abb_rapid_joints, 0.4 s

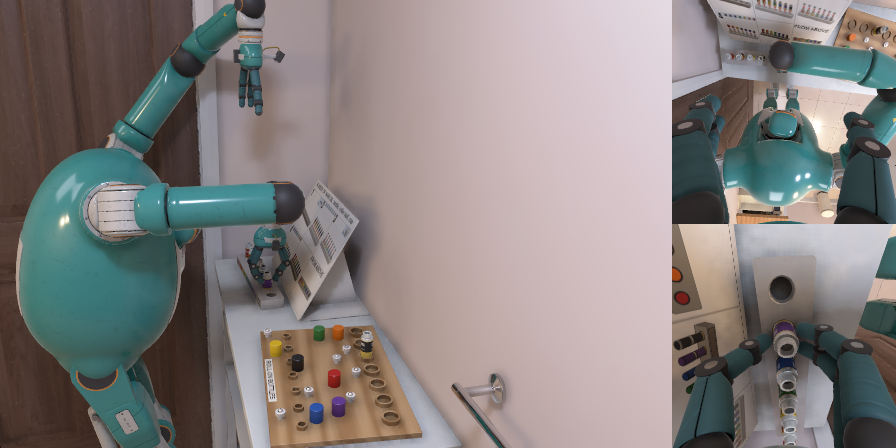R joints 95 33 -85 100 -86 78 85, 376 4 60, -7 0 -100, -100 -1 7, 26, tips 0 -22 145, 12 21 147, -12 21 147. L joints 148 37 -84 62 -42 114 -24, 340 -4 528, 0 0 -100, 0 -100 0, 126, tips 0 75 145, 12 -74 147, -12 -74 147. Torso joints 486. Base. Camera 29 -1487 723, 32 89 -32, 94 -33 3
T_ROB_R: MoveAbsJ [95.0,33.1,-84.8,100.4,-85.7,78.2,85.1], vmax, fine, tool0;
T_ROB_R: g_MoveTo 25.7;
T_ROB_R: Set_thumb [0.0,-21.9,145.4];
T_ROB_R: Set_index [11.5,20.7,146.6];
T_ROB_R: Set_middle [-11.5,21.1,146.8];
T_ROB_L: MoveAbsJ [148.0,36.7,-84.0,61.7,-41.9,113.8,-23.9], vmax, fine, tool0;
T_ROB_L: g_MoveTo 126.1;
T_ROB_L: Set_thumb [0.0,75.1,145.4];
T_ROB_L: Set_index [11.5,-74.1,146.5];
T_ROB_L: Set_middle [-11.5,-74.1,146.5];
Set_torso [485.9];
Set_base [0.0,0.0,0.0];

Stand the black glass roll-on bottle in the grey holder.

T_ROB_R: MoveAbsJ [96.9,43.0,-81.7,106.6,-81.5,81.5,83.1], vmax, fine, tool0;
T_ROB_R: g_MoveTo 33.0;
T_ROB_R: Set_thumb [0.0,-25.5,145.3];
T_ROB_R: Set_index [11.5,24.8,146.6];
T_ROB_R: Set_middle [-11.5,24.7,146.8];
T_ROB_L: MoveAbsJ [147.9,36.6,-84.1,61.5,-41.9,113.9,-23.9], vmax, fine, tool0;
Set_base [-0.2,-0.2,0.0];
